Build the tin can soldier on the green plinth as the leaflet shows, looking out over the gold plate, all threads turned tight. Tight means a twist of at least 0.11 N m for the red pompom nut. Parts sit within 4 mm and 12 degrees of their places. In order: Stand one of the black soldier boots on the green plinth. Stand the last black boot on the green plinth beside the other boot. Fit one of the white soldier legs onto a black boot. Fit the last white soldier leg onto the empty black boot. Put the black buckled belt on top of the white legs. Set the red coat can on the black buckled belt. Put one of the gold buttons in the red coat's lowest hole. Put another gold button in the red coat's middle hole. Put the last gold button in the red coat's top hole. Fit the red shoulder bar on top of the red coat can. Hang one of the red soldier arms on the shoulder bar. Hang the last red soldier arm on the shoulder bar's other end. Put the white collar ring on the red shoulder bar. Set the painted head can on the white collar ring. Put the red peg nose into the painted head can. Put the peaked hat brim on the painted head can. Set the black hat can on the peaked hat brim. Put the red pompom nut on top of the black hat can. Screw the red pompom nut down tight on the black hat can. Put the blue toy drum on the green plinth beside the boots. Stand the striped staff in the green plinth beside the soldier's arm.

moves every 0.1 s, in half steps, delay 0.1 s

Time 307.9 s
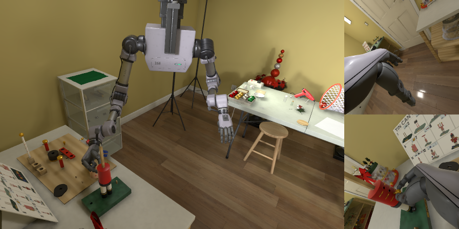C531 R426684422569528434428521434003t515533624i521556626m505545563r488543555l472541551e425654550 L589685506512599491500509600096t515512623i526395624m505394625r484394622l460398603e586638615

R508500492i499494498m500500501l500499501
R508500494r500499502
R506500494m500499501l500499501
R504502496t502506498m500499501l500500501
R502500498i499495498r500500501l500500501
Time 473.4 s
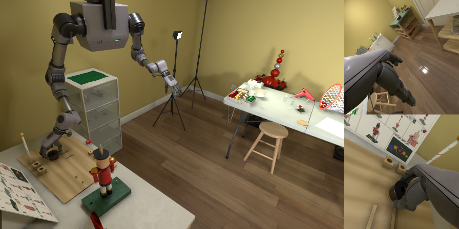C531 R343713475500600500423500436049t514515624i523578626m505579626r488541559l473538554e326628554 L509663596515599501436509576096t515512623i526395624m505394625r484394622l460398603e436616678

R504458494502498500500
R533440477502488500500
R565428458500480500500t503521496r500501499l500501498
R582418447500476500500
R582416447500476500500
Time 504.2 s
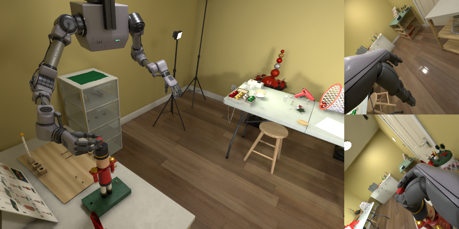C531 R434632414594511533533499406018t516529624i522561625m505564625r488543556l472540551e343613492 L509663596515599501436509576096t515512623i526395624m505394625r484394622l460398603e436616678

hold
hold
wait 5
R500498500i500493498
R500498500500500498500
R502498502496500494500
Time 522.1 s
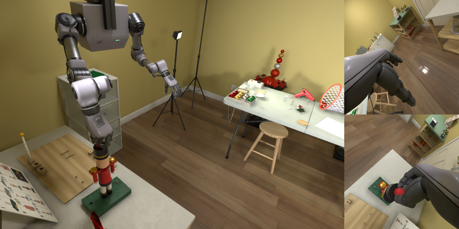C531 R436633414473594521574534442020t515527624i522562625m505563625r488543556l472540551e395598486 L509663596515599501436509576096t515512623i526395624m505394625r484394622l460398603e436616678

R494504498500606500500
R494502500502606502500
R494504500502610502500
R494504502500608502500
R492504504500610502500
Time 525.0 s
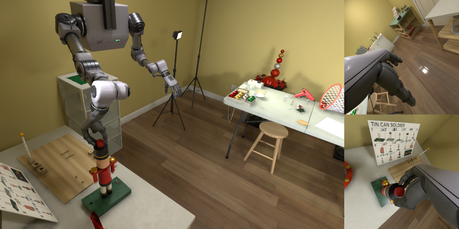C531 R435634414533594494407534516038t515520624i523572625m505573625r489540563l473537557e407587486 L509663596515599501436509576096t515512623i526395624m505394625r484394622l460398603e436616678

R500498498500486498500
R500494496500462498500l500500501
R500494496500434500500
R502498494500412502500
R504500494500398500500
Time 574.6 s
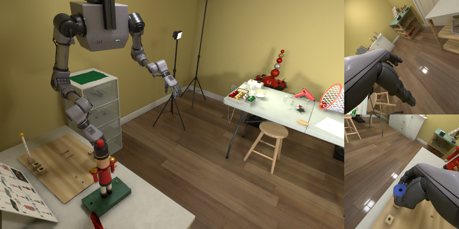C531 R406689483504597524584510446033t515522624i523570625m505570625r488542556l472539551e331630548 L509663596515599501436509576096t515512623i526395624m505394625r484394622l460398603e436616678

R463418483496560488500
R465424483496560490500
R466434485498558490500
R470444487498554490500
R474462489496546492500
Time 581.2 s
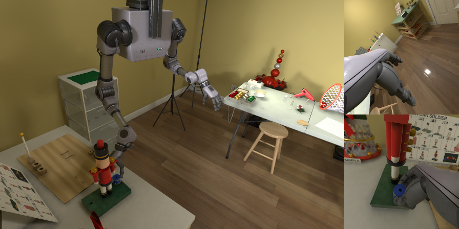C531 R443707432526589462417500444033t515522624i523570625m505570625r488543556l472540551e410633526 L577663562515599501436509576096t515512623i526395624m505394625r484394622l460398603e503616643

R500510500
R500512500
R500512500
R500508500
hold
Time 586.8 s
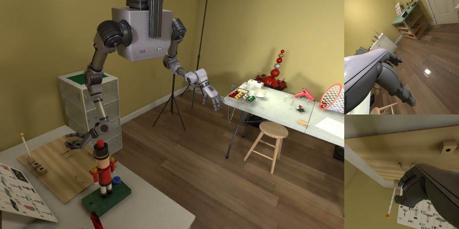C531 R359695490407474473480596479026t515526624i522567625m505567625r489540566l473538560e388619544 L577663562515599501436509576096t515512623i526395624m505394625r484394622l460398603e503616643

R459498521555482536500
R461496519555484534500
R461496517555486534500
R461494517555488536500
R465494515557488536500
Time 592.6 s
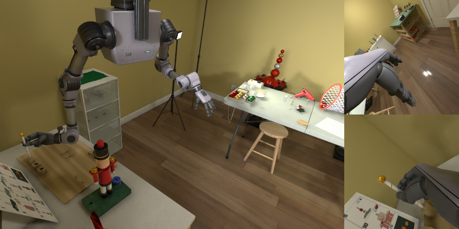C531 R318687465442501418418500558005t515537624i521557625m505557626r489540562l473538556e366618517 L562663541515599501436509576096t515512623i526395624m505394625r484394622l460398603e489616623

hold
Rr500501497l500501498
hold
R502500500t502514495r500501498l500501498
hold
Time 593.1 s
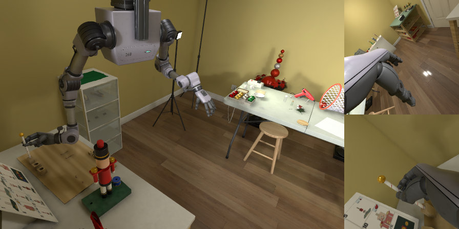C531 R318687465442500418418500558005t515537624i521557625m505556626r488541558l473538553e366618517 L562663541515599501436509576096t515512623i526395624m505394625r484394622l460398603e489616623

hold
Rr500501499l500501499
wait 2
R500486500
R500468500
R498446500
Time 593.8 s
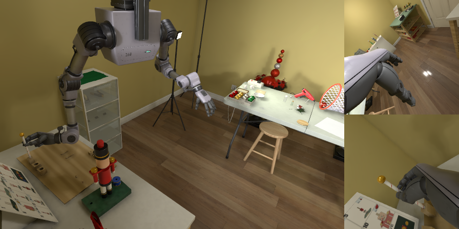C531 R318685465442501418418500558005t515537624i521557625m505556626r488543556l472540552e363615519 L562663541515599501436509576096t515512623i526395624m505394625r484394622l460398603e489616623

R500432498
R500420498
R504422496500498500500
R529440483500486502500
R559458464498472502500
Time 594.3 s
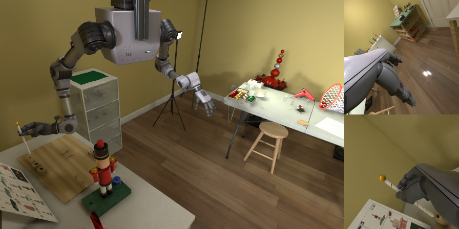C531 R319666464444502417417500556005t515537624i521557625m505556625r488543556l472540552e351601525 L562663541515599501436509576096t515512623i526395624m505394625r484394622l460398603e489616623

R582478451498464500500
R590490445498460500500
R598496439498456502500
R602502435500454502500
R604508436500454500500
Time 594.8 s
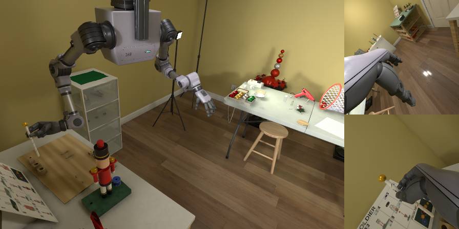C531 R344661449475500403403500525005t515537624i521557625m505556625r488543556l472540552e353603526 L562663541515599501436509576096t515512623i526395624m505394625r484394622l460398603e488616623

R602512435500454500500
R600516435500454500500
R602518433500454500500
R602520433500454500500
R600522433500454500500
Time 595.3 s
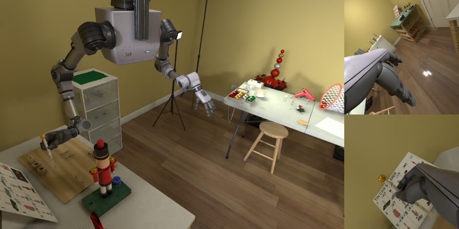C531 R370664433512500401401500488005t515537624i521557625m505556625r488543556l472540552e356608521 L562663541515599501436509576096t515512623i526395624m505394625r484394622l460398603e488616623

R600524433502456500500
R600526433502456500500
R602530431500454500500
R596530433500456502500t500514496m500491496l500501499
R590530439502460502500
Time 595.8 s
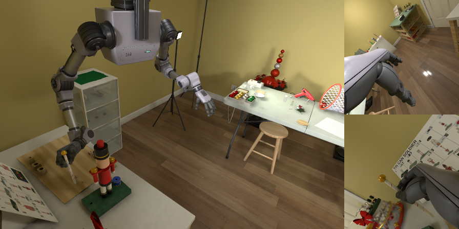C531 R399670415551499414414500449005t515537624i521557625m505556625r488543556l472540552e360616508 L562663541515599501436509576096t515512623i526395624m505394625r484394622l460398603e488616623

R580532445502464500500
R564528456502470500500
R543522467502478502500
R523524483502488502500
R508522494502496500500
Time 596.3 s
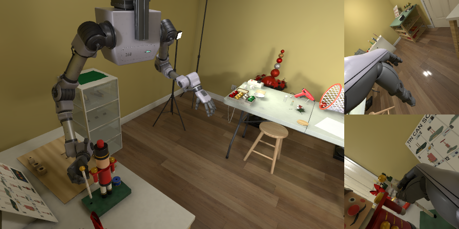C531 R420678402575499434434499425005t515536625i521557625m505555625r488543556l472541551e368623492 L562663541515599501436509576096t515512623i526395624m505394625r484394622l460398603e488616623

hold
R498504500
hold
hold
hold
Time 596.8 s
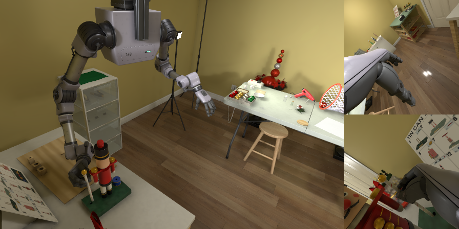C531 R420680402575500434434500425005t515536625i521557625m505555625r488543556l472541551e369624492 L562663541515599501436509576096t515512623i526395624m505394625r484394622l460398603e489616623

R498504500494500504500
R498508498490500508500
R500506498492500506500
hold
hold
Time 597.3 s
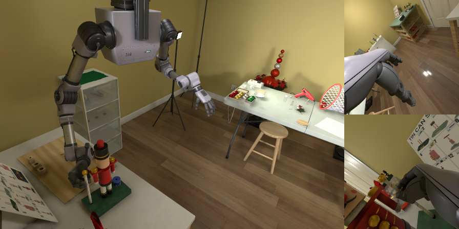C531 R420681402575499434434494425005t515536625i521557625m505555625r488543556l472541551e371625490 L562663541515599501436509576096t515512623i526395624m505394625r484394622l460398603e489616623

hold
R500502496
R500504494
R500504494
R500506498
R500508500
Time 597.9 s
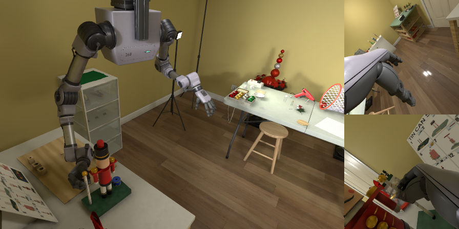C531 R420682401575499434434494425005t515536625i521557625m505555625r488543556l472541551e372625489 L562663541515599501436509576096t515512623i526395624m505394625r484394622l460398603e489616623

R500510502
R500500502
Rt501512495m500495498
Ri500496499m500497499
hold
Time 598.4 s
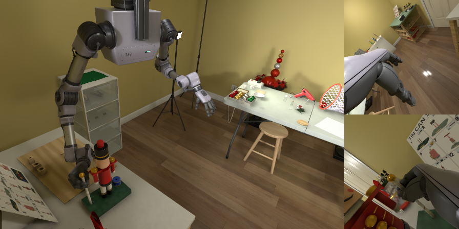C531 R420682401575499434434494425000t515544623i521553624m505550623r488543556l472541551e372625489 L562663541515599501436509576096t515512623i526395624m505394625r484394622l460398603e489616623

hold
hold
R498494502
R498490502
R500492500
hold
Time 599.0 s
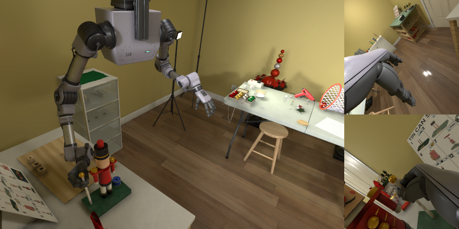C531 R420681401575499434434494425000t515544622i521553625m505550623r488543556l472541551e371625490 L562663541515599501436509576096t515512623i526395624m505394625r484394622l460398603e489616623

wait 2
Rt501507498i500497499m500498499r500500501l500499501
Rt501498500i500503500m500505501r500499504l500498504
Rt500488502i501510501m500513502r500500506l501498506
Rt500485502i501511501m500514502r500498508l500500506
Rr500498506l500499505
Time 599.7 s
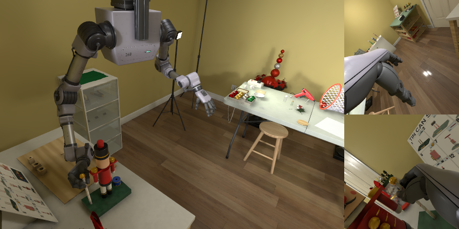C531 R420681401575499434434494425007t515537624i522560625m505559625r488542561l473538556e371625490 L562663541515599501436509576096t515512623i526395624m505394625r484394622l460398603e489616623

Rm500504500
Rt500498500
hold
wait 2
R496500502500500498500
R490502506500500494500
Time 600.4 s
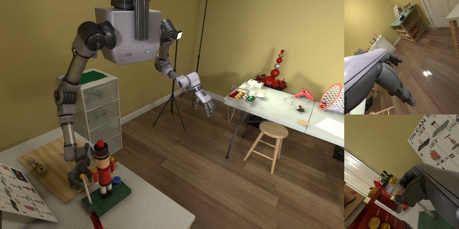C531 R420681401575499434434494425022t515528624i522565626m505565625r489540566l473538559e371625490 L562663541515599501436509576096t515512623i526395624m505394625r484394622l460398603e489616623

R486504508498500490500
R486506508498500490500
R490504504498500492500
R492504502498500494500
hold
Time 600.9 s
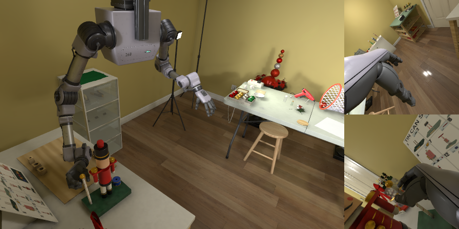C531 R416681403575492434434498425022t515528624i522565626m505565625r489540566l473538559e372625489 L562663541515599501436509576096t515512623i526395624m505394625r484394622l460398603e489616623

R500500502500500498500
hold
Rt500504500i500496500m500497500
Rt500506500i499494500m500495500
Ri499494500m500495500
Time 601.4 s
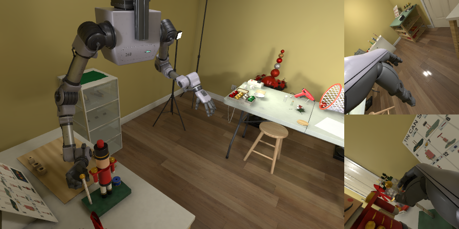C531 R416681403575491434434499425016t515532625i522562626m505563625r489540566l473538559e372625490 L562663541515599501436509576096t515512623i526395624m505394625r484394622l460398603e489616623

Rt500505500i499494500m500495500
Rt500505500i499494500m500495500
Rt500505500i499493500m500495500
Rt500500499i500498499m500495500
Ri500501499m500495500
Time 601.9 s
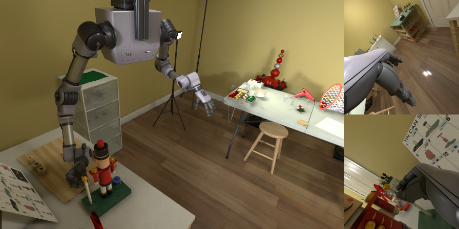C531 R416681403575491434434499425001t515538624i521553626m505555625r489540566l473538559e372625490 L562663541515599501436509576096t515512623i526395624m505394625r484394622l460398603e489616623

Rt500503499i500496499m500499499
Rt501509498i499493499m500499498r500500498l500500498
Rr500500497
Rt500499501i500499500m500498501r500500501l500500501
Rt500501501
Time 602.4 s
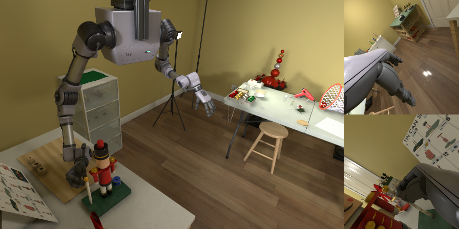C531 R416681403575491434434499425000t515540624i521551626m505552624r489540564l473538558e372625490 L562663541515599501436509576096t515512623i526395624m505394625r484394622l460398603e489616623

R500502498502496504500t500496501i501509501m500506501
R500504496506488508500t500493500i501510500m500510500
R500504494510484512500t500490500i501511500m500512500
R502504492510482514500i501507499
R502504494508484514500
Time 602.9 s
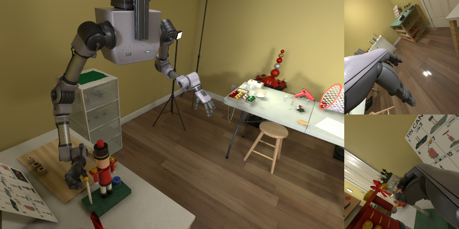C531 R417683402581499441441498419015t515532625i522562626m505562625r489540566l473538560e368623488 L562663541515599501436509576096t515512623i526395624m505394625r484394622l460398603e489616623

R502504496506486510500
R504504496504492506500
R512502492502496502500
R516500491
R514500490
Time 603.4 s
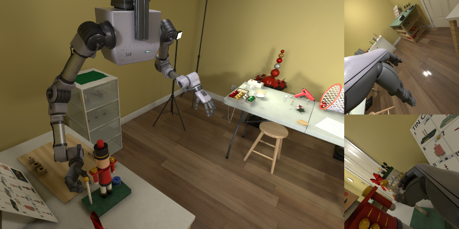C531 R419684400585507448448498414020t515530625i522564625m505565625r489540566l473538560e365621485 L562663541515599501436509576096t515512623i526395624m505394625r484394622l460398603e489616623

R510502492
R506500496
R504500500
hold
R500500500
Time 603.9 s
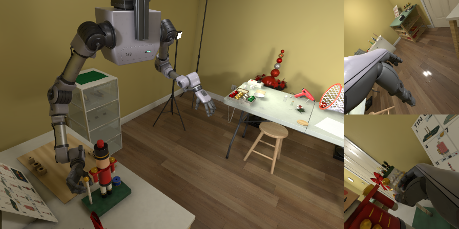C531 R421684400585507448448498414020t515530625i522564625m505565625r489540566l473538560e366622485 L562663541515599501436509576096t515512623i526395624m505394625r484394622l460398603e489616623

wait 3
R502500502t500503500i500499500m500498500
Rt500506500i500496500m500495500
Rt500506500i500496500
Rt500505500i500495500m500495500
Rt500505500i500495500m500495500
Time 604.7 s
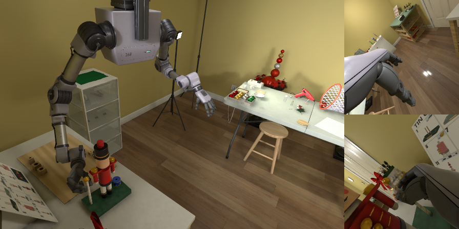C531 R421684400585507448448498414010t515535625i522561625m505560625r489540566l473538560e366622485 L562663541515599501436509576096t515512623i526395624m505394625r484394622l460398603e489616623

Rt500505500i500495500m500495500
Rt500502499i500499499m500499499
Rt501507497i500498498m500498498r500500499l500500499
Rt501511495i500496498m500496497r500500497l500500497
Rt501512496i500494499m500495498
